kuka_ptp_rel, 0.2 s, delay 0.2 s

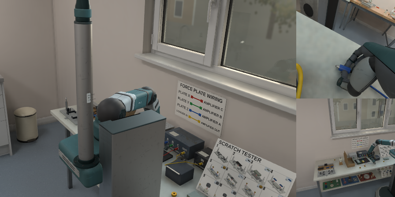R joints 63 90 66 64 -148, 206 -354 -6, -34 -3 -94, -4 100 -2, 1, tips 18 35 105, 19 59 106, 6 44 68. Torso joints 872. Base. Camera -866 572 1012, 72 -59 -36, -62 -79 6

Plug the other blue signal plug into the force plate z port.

PTP_REL {A1 -0.02, A2 -1.66, A3 1.69, A4 -0.07, A5 0.02}
GRIP(0.0)
SET_middle({middle_x 0.0, middle_y 0.0, middle_z -1.9})
